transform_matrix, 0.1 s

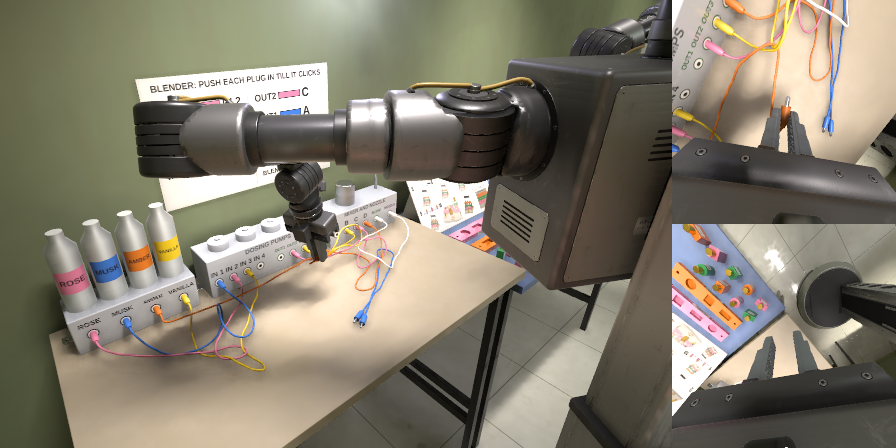R 374 -169 249, 0 0 -100, -100 -2 0, 26. L 371 418 124, 20 -18 -96, -69 -73 0, 11. Camera -394 519 590, 88 -16 -45, -19 -98 -2
right matrix: 0.024 -1.000 -0.003 0.374 -1.000 -0.024 0.000 -0.169 0.000 0.003 -1.000 0.249; gripper: 0.026
left matrix: 0.700 -0.687 0.195 0.371 -0.662 -0.727 -0.182 0.418 0.267 -0.002 -0.964 0.124; gripper: 0.011

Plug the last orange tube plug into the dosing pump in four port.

right matrix: 0.024 -1.000 -0.002 0.374 -1.000 -0.024 0.000 -0.169 0.000 0.002 -1.000 0.249
left matrix: 0.924 -0.284 0.256 0.375 -0.274 -0.959 -0.074 0.441 0.267 -0.002 -0.964 0.124; gripper: 0.000
